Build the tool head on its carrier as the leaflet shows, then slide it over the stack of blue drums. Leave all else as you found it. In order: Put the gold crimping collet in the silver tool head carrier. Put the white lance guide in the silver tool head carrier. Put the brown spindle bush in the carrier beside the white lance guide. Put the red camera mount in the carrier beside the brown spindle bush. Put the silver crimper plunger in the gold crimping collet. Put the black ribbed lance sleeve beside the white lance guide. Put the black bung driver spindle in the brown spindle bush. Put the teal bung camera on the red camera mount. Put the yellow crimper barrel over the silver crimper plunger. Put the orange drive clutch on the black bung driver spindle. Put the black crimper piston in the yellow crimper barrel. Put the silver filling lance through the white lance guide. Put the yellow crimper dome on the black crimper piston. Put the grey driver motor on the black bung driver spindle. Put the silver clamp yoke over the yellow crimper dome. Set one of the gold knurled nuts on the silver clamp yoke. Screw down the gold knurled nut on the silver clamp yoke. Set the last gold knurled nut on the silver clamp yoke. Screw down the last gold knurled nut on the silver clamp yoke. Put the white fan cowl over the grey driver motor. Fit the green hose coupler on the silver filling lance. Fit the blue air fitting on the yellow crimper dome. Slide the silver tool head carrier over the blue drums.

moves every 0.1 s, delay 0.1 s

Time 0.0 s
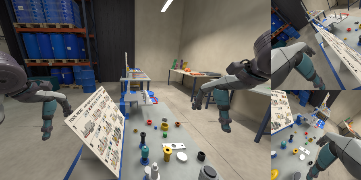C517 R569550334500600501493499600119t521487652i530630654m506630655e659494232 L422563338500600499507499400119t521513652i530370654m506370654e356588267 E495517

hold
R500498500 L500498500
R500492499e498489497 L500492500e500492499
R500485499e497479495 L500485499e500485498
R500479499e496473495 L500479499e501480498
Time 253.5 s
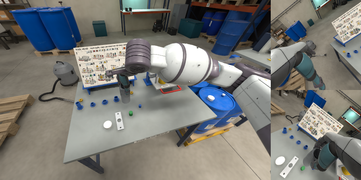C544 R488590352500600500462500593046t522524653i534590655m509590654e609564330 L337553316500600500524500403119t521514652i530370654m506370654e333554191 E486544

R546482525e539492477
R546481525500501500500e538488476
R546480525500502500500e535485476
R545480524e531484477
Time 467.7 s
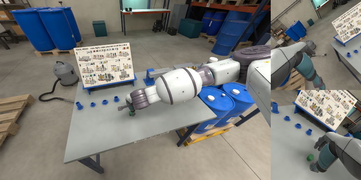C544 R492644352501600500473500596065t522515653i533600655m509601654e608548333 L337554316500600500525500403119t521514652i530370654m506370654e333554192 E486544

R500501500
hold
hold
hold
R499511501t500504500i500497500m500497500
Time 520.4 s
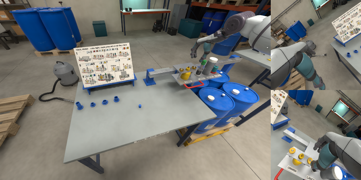C544 R606580414502600500473501596046t521525653i534591654m509591654e659532285 L337554316500600500525500403119t521514652i530370654m506370654e333554192 E486544

R449512483e496500506
R450515482e496501507
R451519482500500501500e495502508
R453523481e494502510
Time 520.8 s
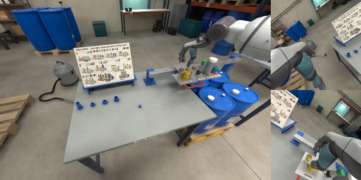C544 R581587406501600500473500596046t521525653i534591654m509591654e656532289 L337554316500600500525500403119t521514652i530370654m506370654e333554192 E486544

R454525480e492502512
R455527480e493503511
R457528480e491503514
R458530479
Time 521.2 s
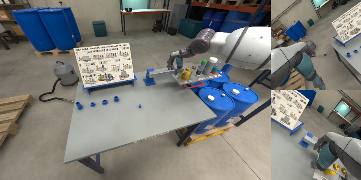C544 R564597399501600500473500596046t521525653i534591654m509591654e654534293 L337554316500600500525500403119t521514652i530370654m506370654e333554192 E486544

R459531479
R460531479
R461533478
R461534479e484507520
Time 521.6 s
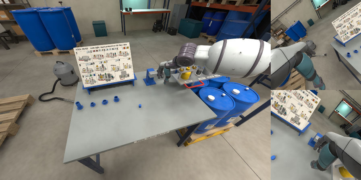C544 R544611389501600500473500596046t521525653i534591654m509591654e647537302 L337553316500600500525500403119t521514652i530370654m506370654e333554192 E486544

R461534479e481507522
R461534479
R462535478
R462534479500500501500
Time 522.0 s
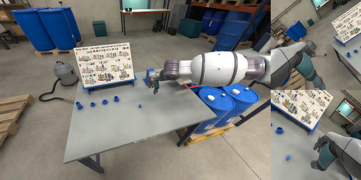C544 R528626380501600500473500596046t521525653i534591654m509591654e638542311 L337553316500600500525500403119t521514652i530370654m506370654e333554192 E486544

R462534479e473517523
R464533480e472517522
R468529483e474517519
R477523488
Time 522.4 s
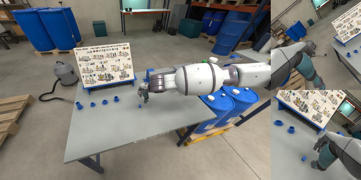C544 R514639372500600500473500596046t521525653i534591654m509591654e630548319 L337554316500600500525500403119t521514652i530370654m506370654e333554192 E486544

R488515493
R496508497
hold
hold
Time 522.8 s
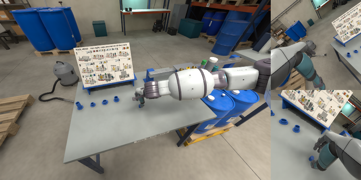C544 R509645370500600500473500596046t521525653i534591654m509591654e624553323 L337553316500600500525500403119t521514652i530370654m506370654e333554192 E486544

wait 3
R500500500
hold
hold
R500511500t500504500i500498500m500497500
R500522500t500505500i500496500m500495500
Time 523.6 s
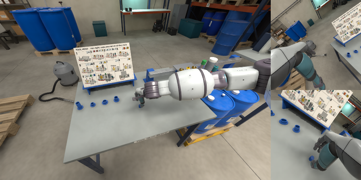C544 R509645370500600500473500596046t521525653i534591654m509591654e624553322 L337553316500600500525500403119t521514652i530370654m506370654e333554192 E486544

R500524500t500505500e495510502
R500519500t500504500i500496500m500495500
R500510500t500504500i500496500m500495500
Rm500495500
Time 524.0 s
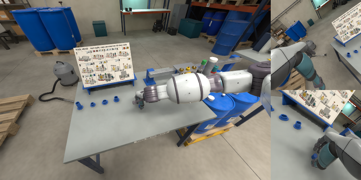C544 R509653370500600500473500596035t522531653i534587654m509586654e622557323 L337553316500600500525500403119t521514652i530370654m506370654e333554192 E486544

R500500500t500504500i500496500m500495500
Rt500504500i500496500m500495500
Rt500504500i500496500m500495500
Rt499504500i500496500m500495500
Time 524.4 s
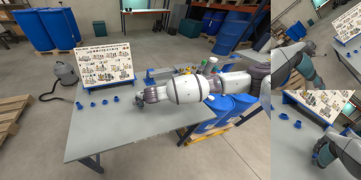C544 R509654370500600500473500596025t522535653i534581654m509579654e622557323 L337553316500600500525500403119t521514652i530370654m506370654e333554192 E486544

Rt499504500i500496500m500495500
Rt500504500i500496500m500495500
Rt500504500i500496500m500495500
Rt500499500i500496500m501500500
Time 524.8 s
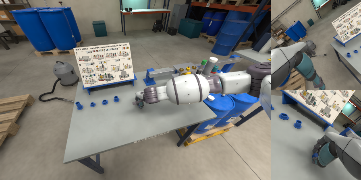C544 R509654370500600500473500596014t521540653i534576654m509572655e622557323 L337553316500600500525500403119t521514652i530370654m506370654e333554192 E486544

Rt500499500i500496501
Ri500496500m500501499
Rt500505499i499500499m500497499
Rt501510497i499498498m499495498
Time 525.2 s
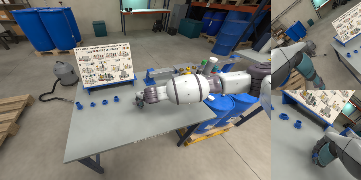C544 R509654370500600500473500596014t521539654i534572655m509573655e622557323 L337553316500600500525500403119t521514652i530370654m506370654e333554192 E486544

hold
R500498500t501510497i499496499m500495498
R500492500
R500485500t500508498
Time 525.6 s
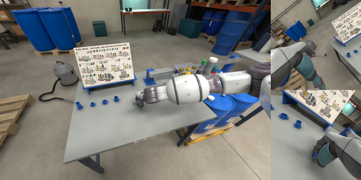C544 R509654370500600500473500596010t522542652i534574654m509571654e623557323 L337553316500600500525500403119t521514652i530370654m506370654e333554192 E486544

R500479500
R500479500e502488500
R500487500
R500496500
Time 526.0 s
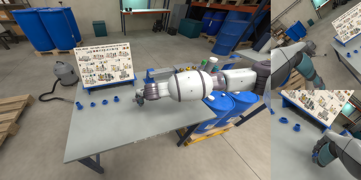C544 R509646370500600500473499596010t522542653i533573654m509571654e624553323 L337553316500600500525500403119t521514652i530370654m506370654e333554192 E486544

hold
hold
R502489501
R506477503
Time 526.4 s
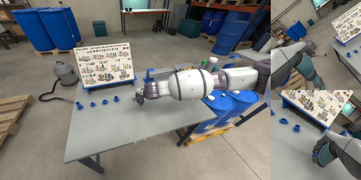C544 R509646370500600500473500596010t522542653i533573654m509571654e624553322 L337553316500600500525500403119t521514652i530370654m506370654e333554192 E486544

R513465507t500509498i499495498m499495498
R521460511t500508498e520476487
R528458515t500509497e525474482
R533460517t500509498e525478479
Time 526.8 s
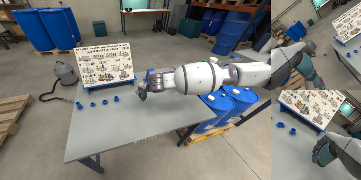C544 R514632372500600501473499596010t522541653i533573654m509571654e630546319 L337553316500600500524500403119t521514652i530370654m506370654e333554192 E486544

R535462518e525483477
R536463519e525485476
R537464520e522486477
R538466520e521489477
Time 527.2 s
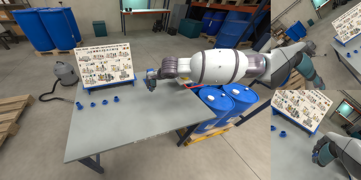C544 R529616380500600500473500596010t522542653i533573654m509571654e641538309 L337554317500600500525500403119t521514652i530370654m506370654e333554192 E486544

R539467521t500511497m500495498e520490477
R540469521t500512496i499494498e517492479
R541470521t500513496m500494497e514494481
R542472521e513496482
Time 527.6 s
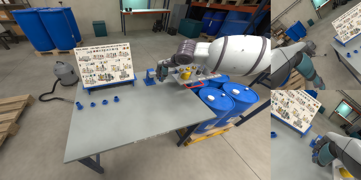C544 R548600390500600500473500596010t522542653i533573654m509571654e651533297 L337553316500600500524500403119t521514652i530370654m506370654e333554192 E486544

R544474521e512496483
R545477521e511498484
R546480522e510499485
R548484522e509500486
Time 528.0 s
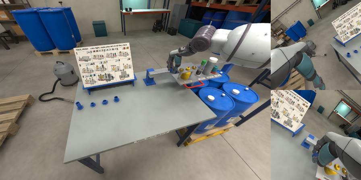C544 R565590397500600500473500596010t522542653i534573654m509571654e655532292 L337554316500600500524500403119t521514652i530370654m506370654e333554192 E486544

R549490521e507501489
R550494521e506501491
R546496519
R539497516
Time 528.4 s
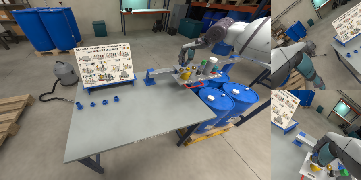C544 R586585406500600499473501596009t522542653i534573654m509571654e658533287 L337553316500600500525500403119t521514652i530370654m506370654e333554192 E486544

R526501511
R514503506
R506503502
Rt499507498i499496499m500496499
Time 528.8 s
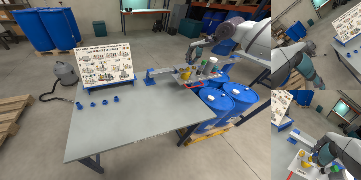C544 R598585411500600499473501596009t522542653i534573654m509571654e659533285 L337553316500600500525500403119t521514652i530370654m506370654e333554192 E486544

R500500500
R499500500501500500500
Rm499495498
hold
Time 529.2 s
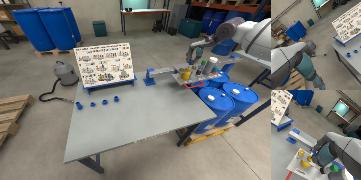C544 R598585412500600500473500596010t521542653i534573654m509571655e659534285 L337553316500600500525500403119t521514652i530370654m506370654e333554192 E486544

hold
R500507500499500499500
R499513501498500499500
R499514501
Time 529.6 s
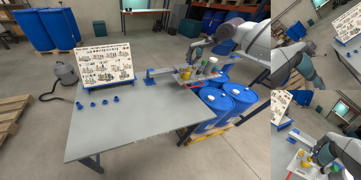C544 R598586412501600500473500596010t521542653i533573654m508571654e659534285 L337553316500600500525500403119t521514652i530370654m506370654e333554192 E486544

R500511501
R501509499
R500508499
R500507500
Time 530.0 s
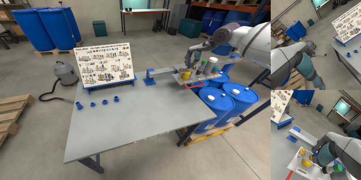C544 R598592412501600498473502596010t521542653i533573654m508571654e658535286 L337553316500600500525500403119t521514652i530370654m506370654e333554192 E486544

R500507500
R500506500t499509498
Rt499510497i499495499m500495498
Rt500512496i499495498
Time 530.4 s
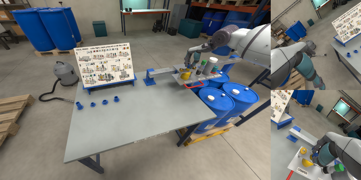C544 R598593412501600499473501596009t521542653i533572654m508570654e658535286 L337554316500600500525500403119t521514652i530370654m506370654e333554192 E486544

Rt500513496i499495498
hold
R500501500m500494498
R501498500
R500497500
Rt499508498i500496499m500496498
